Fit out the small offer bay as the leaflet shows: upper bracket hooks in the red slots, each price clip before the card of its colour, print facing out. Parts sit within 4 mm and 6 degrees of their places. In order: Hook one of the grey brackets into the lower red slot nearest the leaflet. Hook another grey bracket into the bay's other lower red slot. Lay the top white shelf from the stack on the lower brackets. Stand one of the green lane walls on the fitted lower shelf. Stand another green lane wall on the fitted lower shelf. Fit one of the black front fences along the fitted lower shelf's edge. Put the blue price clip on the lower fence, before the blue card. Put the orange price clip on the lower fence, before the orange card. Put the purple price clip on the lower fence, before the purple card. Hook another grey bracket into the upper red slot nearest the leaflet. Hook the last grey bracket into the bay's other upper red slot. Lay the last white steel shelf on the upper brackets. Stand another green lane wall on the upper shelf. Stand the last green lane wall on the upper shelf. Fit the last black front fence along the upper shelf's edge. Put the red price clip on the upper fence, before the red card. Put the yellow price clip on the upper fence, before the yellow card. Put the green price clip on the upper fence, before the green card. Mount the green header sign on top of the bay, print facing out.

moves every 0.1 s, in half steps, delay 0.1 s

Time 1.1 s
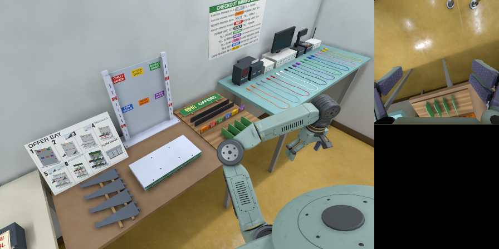C541 R613673401500600500404500473120e532646382

hold
R500496500
R500482500e500482500
R500466500e500464500
R500450500e500452500
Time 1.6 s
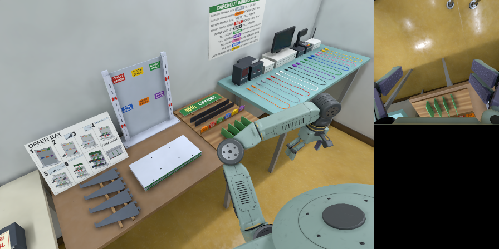C541 R613670401500600500404500473120e532645382

R500444500e504450498
R500448500e501454499
R500456500e500458500
R500458500e500456500
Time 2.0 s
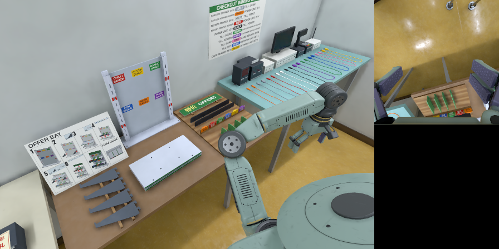C541 R613660401500600500404500473120e532635382

R500458500e500456500
R500464500e499460501
R500476500e496468502
hold
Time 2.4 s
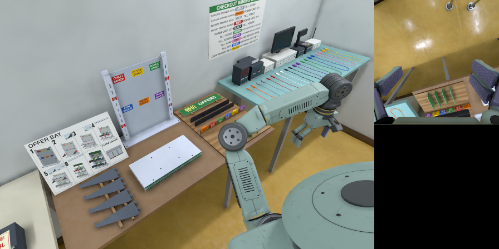C541 R613651401500600500404500473120e532626382

hold
hold
hold
hold
R527500479495502482460
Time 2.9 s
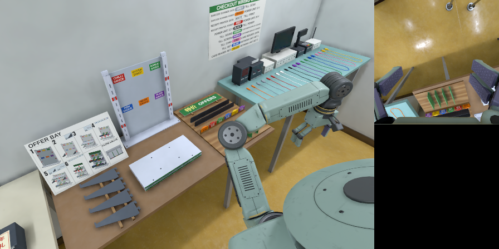C541 R613651401500600500404500473120e532624382

R553500456488506465460
R562496437485510451460
R550490429481516443460
R517478430481522443464
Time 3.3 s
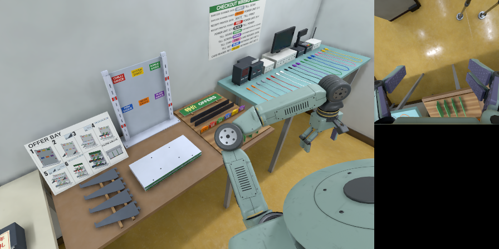C541 R622651394520598494405518476108e529630385

R480466439483526447500
R438454447487530451500
R408448453489534455500
R390444458491538459500
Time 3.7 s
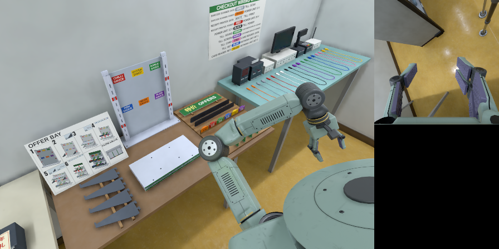C541 R619645381551583478414550488072e515648387

R380442460492538461500
R377440460494538462500e458578484
R374440457494540462500e471566487
R376440459494540462500e484556491
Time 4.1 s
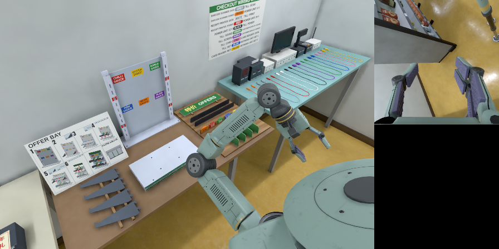C541 R596633372565565460431572505072e504666384

R375440460494540462500e493552493
R376442461492540464500e496538496
R377440460492540464500
R374440457494540462500
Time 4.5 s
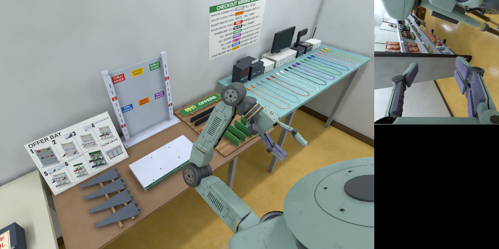C541 R571621364566545440456588517072e501676382

R374438457495540461500
R376440459494540462500e507510504
R375442460494542462500e507504504
R372444460497542462500e510500507
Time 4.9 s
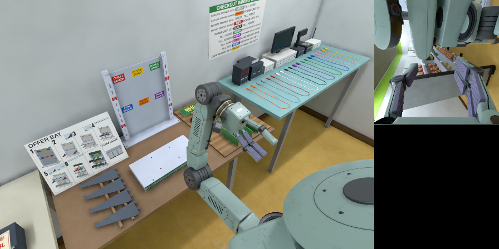C541 R546609356558526423486597522072e502681382

R375452460498542463500e509492508
R379464461501544466500
R383478462505546470500
R386498465513548474500e526490518
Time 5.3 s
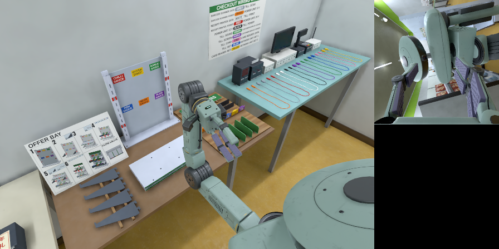C541 R521599348539513409517596521072e503679384

R389514465520550478500e524486516
R393532466527552482500e524484516
R398548467533552484500e547482529
R402568471540554485500e585474546
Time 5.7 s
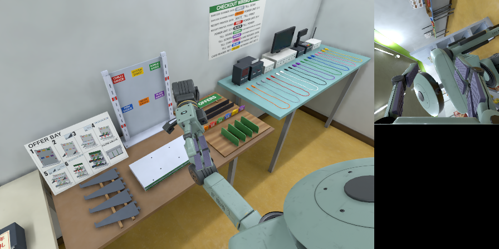C541 R498601340510521403539589523072e507676387

R405584474546554488500e609462552
R410596478551552492500e607448542
R411606482555546493500e585452528
R416612492554536497500e555454514
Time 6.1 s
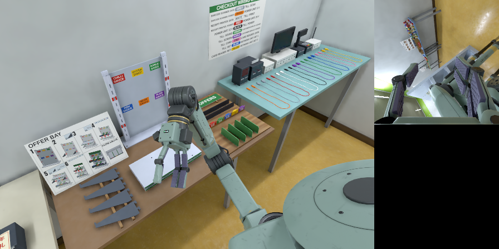C541 R479617334480550415556576532072e525670395

R421614499554526500500e539464508
R427614507548514503500e517476502
R431614511547502505500e494492497
R433616518546488506500e494492497
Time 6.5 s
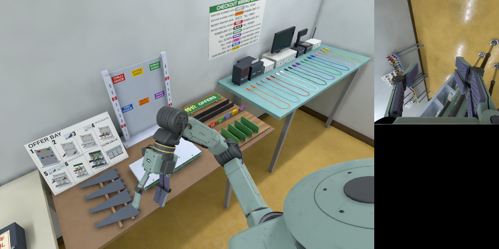C541 R463640333468576443564562546072e533663397

R436616526543476506500e491500498
R441620536541462508500e480516495
R443622540539452508500e474534496
R444622544537444506500e484516497
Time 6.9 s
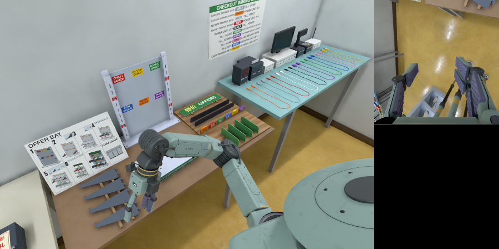C541 R450664338471588463552547572072e530664396

R446622548537438506500e483514495
R449620551537438506500e478526494
R446624551537436506500e468538490
R445624550536436505500
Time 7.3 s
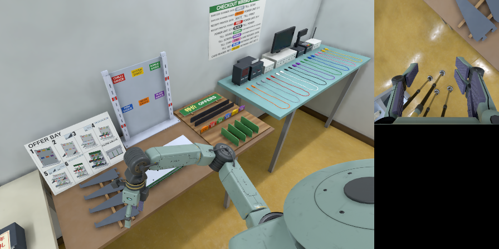C541 R439688347480595475514528595072e525669395

R449618545534440507500
R460596539529450507500
R469572531523462504500
R481540518514478502500
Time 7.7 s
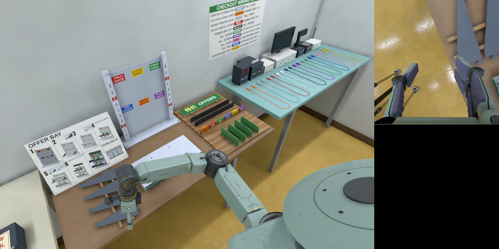C541 R429711356484598490474506596072e520676393

hold
R499502501
hold
hold
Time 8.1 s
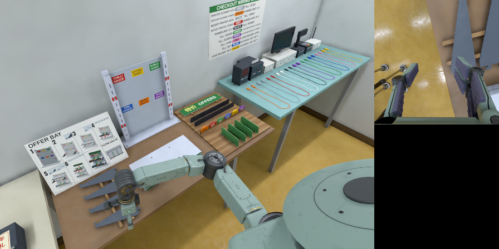C541 R426717358484599494464500593072e519677393

B505499502
B513497505
B523495509
B533493512
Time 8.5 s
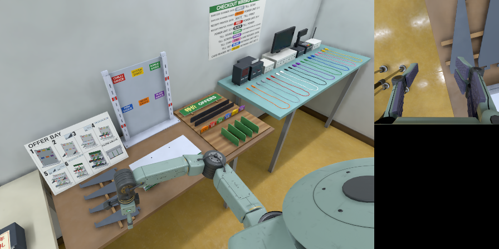C541 R426716359484599494464499593072e518677394

B542491515
B550489518
B557487521
B562486523
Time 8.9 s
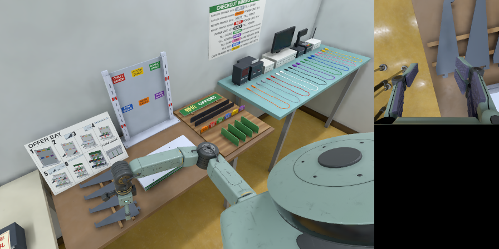C541 R420717370484599494460499592072e511677408

B566486524
B569486525
B573485527
B572485527
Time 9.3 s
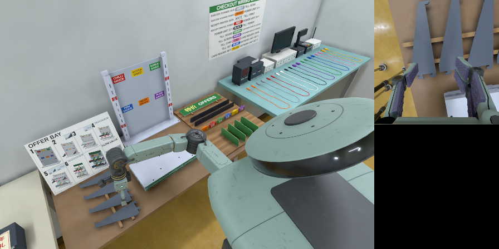C541 R411716386485599493454500589072e499677431

B571485526
B568486525
B565486524
R500500500 B560487523
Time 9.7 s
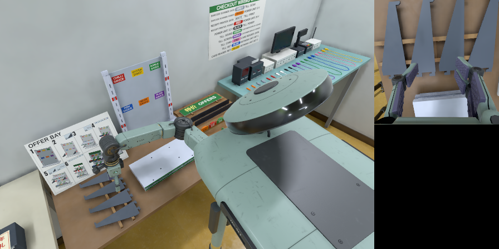C541 R399717404485599491447500585072e483677455

B553488520
B546490517
B538492514
B529494511
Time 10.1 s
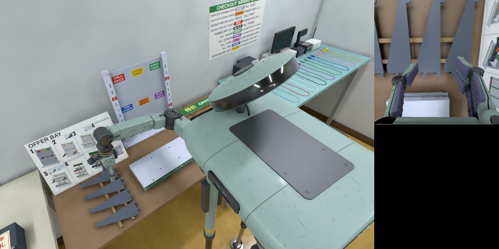C541 R389717416486599490443500582072e470677472

B519496507
B510498503
hold
hold
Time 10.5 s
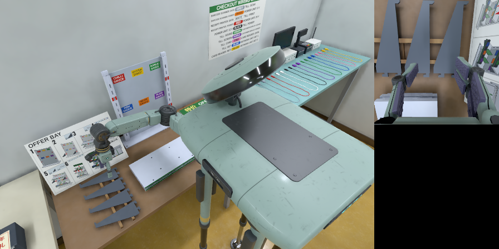C541 R385717421486599490441500580072e464677479

R470508503
R444518509
R431524511
R440520508
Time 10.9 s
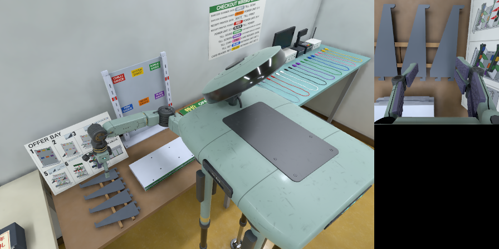C541 R379718422486599490441500581072e462677477

R462510503
hold
R499500501
hold
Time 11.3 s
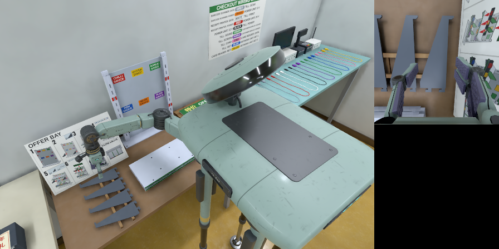C541 R371721423487599490441500580072e457677472

hold
hold
R507522501507502490500
R513544504512502481500
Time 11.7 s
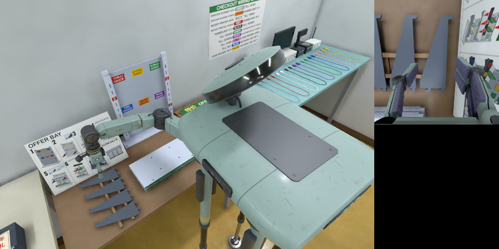C541 R371721423486599490441500581072e457677473

R514558505514502478500
R512556505512502484500
R509550502508500491500
R504542501
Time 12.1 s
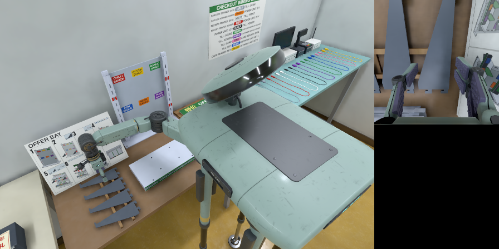C541 R374732424500600499442500581072e453678468

R500524500
hold
R500500500
R500498500500500500479
hold
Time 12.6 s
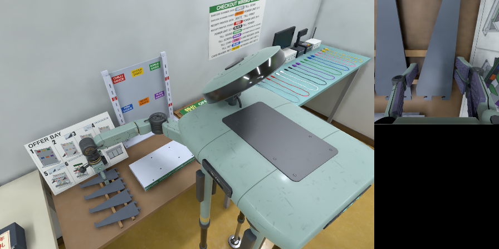C541 R374737424500600500442500581072e453680468

R500500500
hold
hold
hold
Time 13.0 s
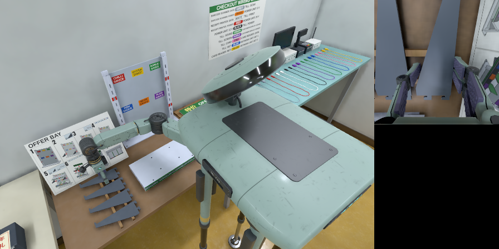C541 R374736424500600500442500581062e453680468

hold
hold
R503476500499502499500
R508450500496508496500
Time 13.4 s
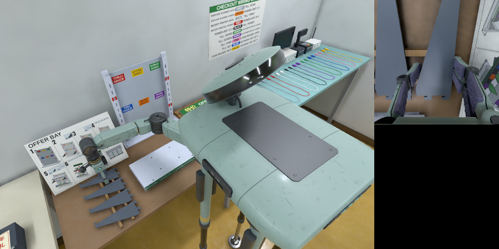C541 R374736424500600500442500581061e453680468

R527430500485522489500
R550428499476538479500
R565430499469550472500e533484535
R571426499464556468500e542480543
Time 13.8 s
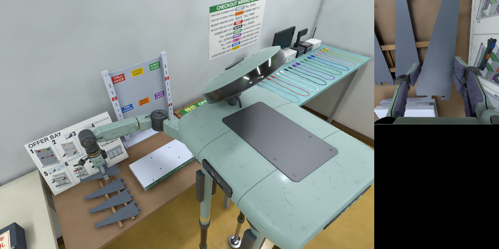C541 R379725424507599491454511588061e455677470

R574424499463558464500
R573422496462558461500
R568422494467556459500
R567422491471554455500
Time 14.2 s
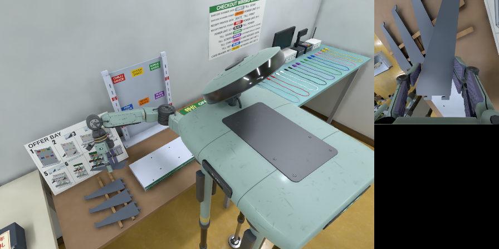C541 R394710424519590461498540592061e464675479

R563420490473552452500
R558420490476548449500
R553418486479544443500
R552418484480542439500e541462523
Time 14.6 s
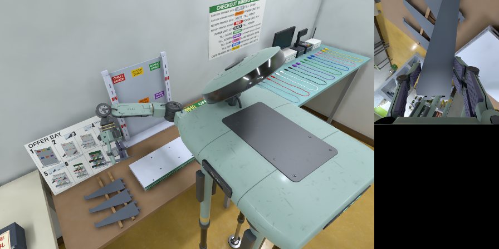C541 R407694422527573437545548575061e473675486

R550414483480542436500
R546414485480542436500
R539426489480540436500
R535436497480540436500
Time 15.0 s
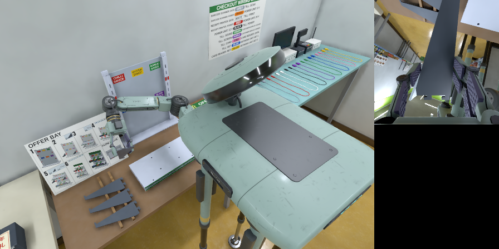C541 R417677419532551420581529551061e482669490

R530452505477540436500
R525466514475540438500
R515482525475540438500
R510496533474542439500
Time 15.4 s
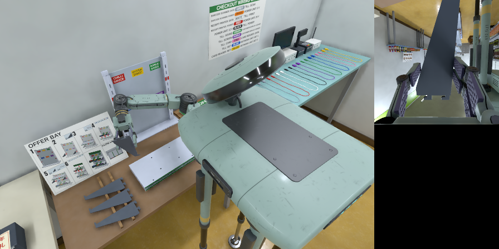C541 R423667419524525406597494523061e495670496

R504512544474544442500
R499528552473544441500
R491544564473544443500
R484560572472544445500
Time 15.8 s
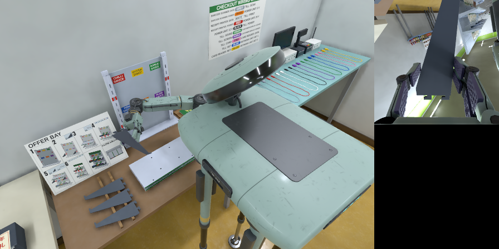C541 R424668428500502400590455499061e514676500

R480572579473544446500
R476580583472546445500
R475584585473546446500
R475586588472546445500
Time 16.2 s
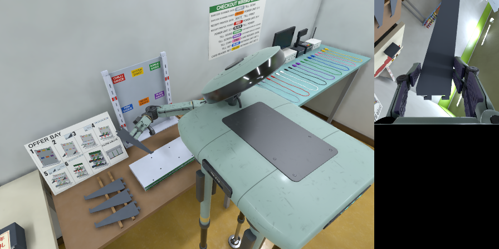C541 R420682443466488407563423487061e531682499

R474588589472546445500
R475584588472546448500
R476582583475544450500
R476576581478540453500
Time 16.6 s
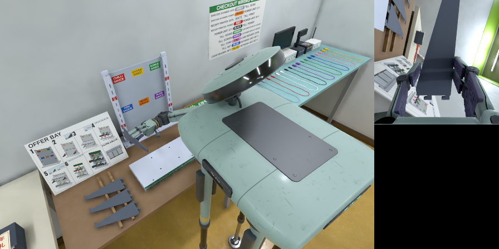C541 R415700461434490425525404491061e542684497

R474552568486528468500
R473526554493514483500
R482508526
R492502509
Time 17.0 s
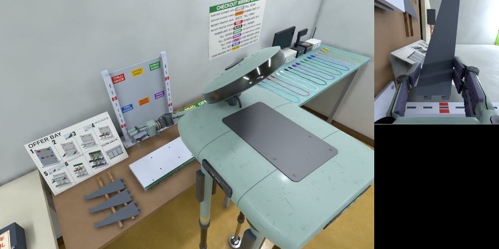C541 R410712475419500441500400500061e543682497

R500498500500502500500
hold
hold
R500500500
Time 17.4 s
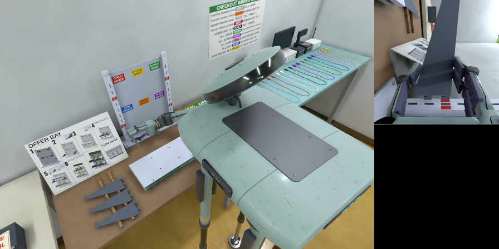C541 R409712477419500442499400500061e543681498

R497500503
R493498507499498501500
R492498509
R490498508
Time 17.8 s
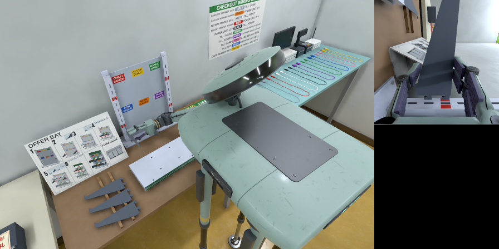C541 R408712478419500441500400500061e542681498

R490498508
R492498509
R493498510
R493498510
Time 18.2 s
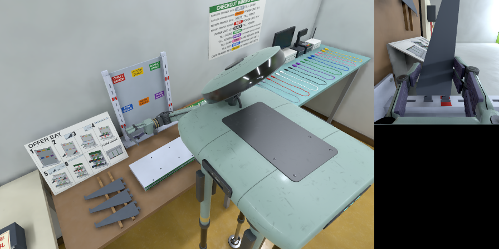C541 R406712479419500441500400501061e539682498

R493498510
R492500509
R492500509
R492500509
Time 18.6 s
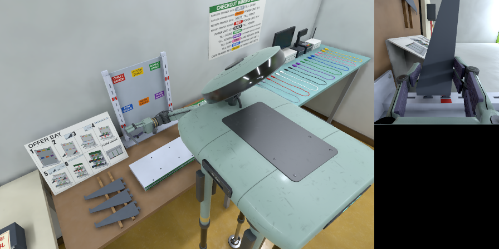C541 R405712481419500441500400500061e538681499

R496502507
R497506503
R500510500
R500512500
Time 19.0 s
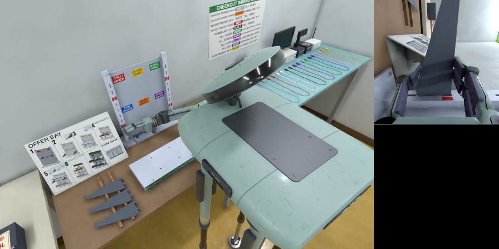C541 R404712483419500441500400501061e536682499

R500512500
R500510500
R500506500
hold
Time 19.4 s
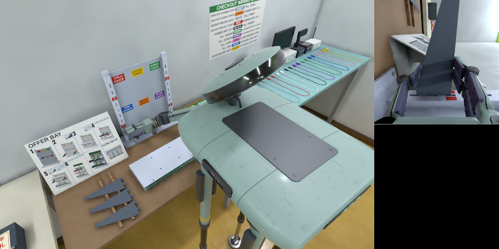C541 R404714483419499441501400500061e536684499

hold
R500504500499500499513
R501504501
R503504503
R509498505
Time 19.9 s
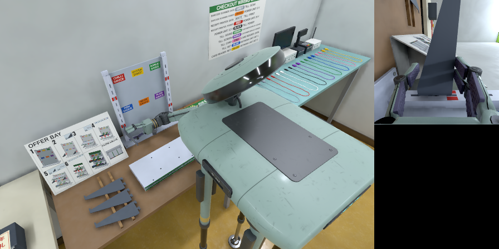C541 R404715483419499441500400501071e536684499

R528494517
R548482524
R554444511501500501500
R546404485504496504500
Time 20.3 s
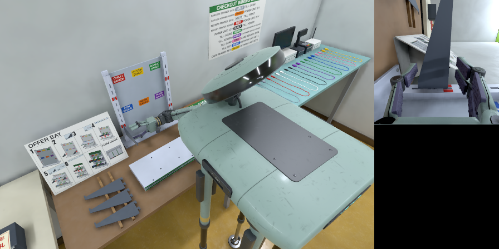C541 R411712486419499441500400501075e540682498

R529392462518488510497
R513406453531480520500
R498424445543472530500
R490436440551466535500
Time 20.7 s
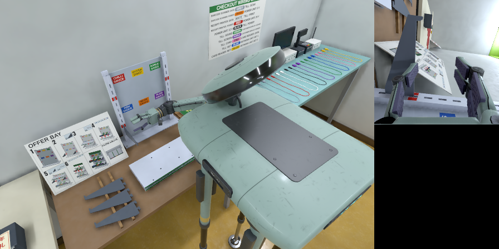C541 R416692479425502434510402486072e547670497

R485440436556462539500
R485444436556462539500
R485450438554462538500
R484454437556462539500
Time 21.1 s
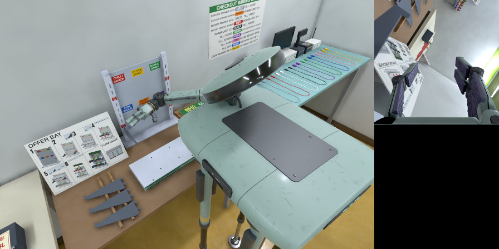C541 R413680466442512419543421457072e538663498

R483466441555460541500
R483478444550460540500
R482490446547458540500
R482500446546456541500
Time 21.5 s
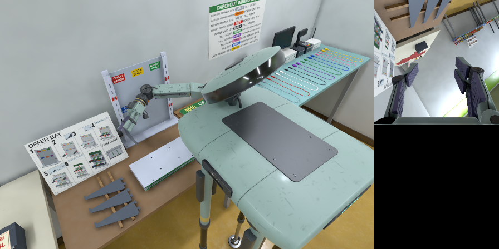C541 R410674454460531413575456450072e526656498

R480514450546454541500
R479526452543452542500
R479540454540450542500
R479550454540448542500
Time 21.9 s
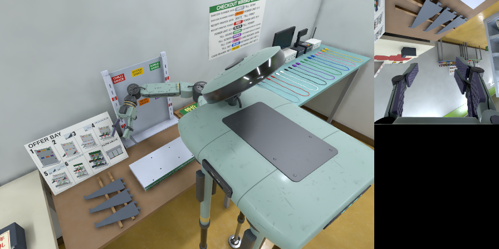C541 R406677443477548415596495472071e512654497

R478560456539446540500
R476564457536446541500
R476568457536444541500
R477566460536442541500
